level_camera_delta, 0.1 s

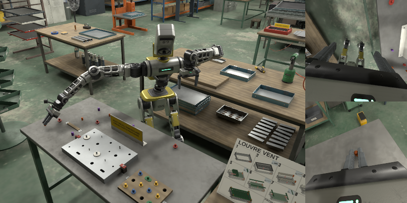R -747 1002 1446, -57 67 -47, -63 0 77, 12. L 231 739 1495, 0 100 0, -94 0 -33, 110. Base. Camera 1051, 0 50 87, 100 0 0

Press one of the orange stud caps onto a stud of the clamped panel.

R527474481500494500489 L500500500 B500500500
